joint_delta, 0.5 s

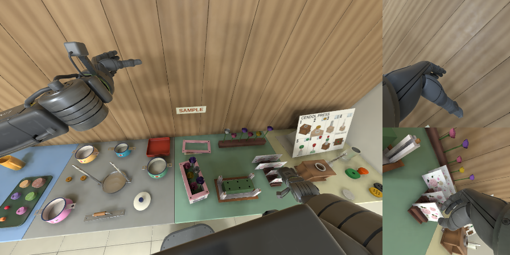R joints -44 24 31 110 11 -38 -2, 249 -540 93, -5 -47 -88, 98 -17 3, 16, tips 13 25 104, 20 53 105, 6 53 105, -8 34 55, -18 32 50. L joints 88 45 -73 132 14 -77 166, 539 62 621, 67 -74 -4, -74 -67 1, 81, tips 13 10 103, 18 -89 104, 3 -90 105, -11 -90 102, -24 -88 86. Torso joints 887. Base. Camera 128 -20 756, 65 -17 -74, -25 -97 0

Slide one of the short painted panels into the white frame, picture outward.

R510496492483493511498492t500504500i500495500m500495500r500500500l500500500 B500500500
